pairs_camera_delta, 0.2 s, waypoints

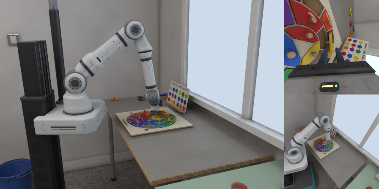R 95 84 1595, 16 36 92, 9 -93 34, 26. Base. Camera 575, -2 -96 -26

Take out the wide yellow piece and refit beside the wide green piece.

position x=+3 y=+5 z=+12 | base forward=+0 left=+0 turn_left=+0.0
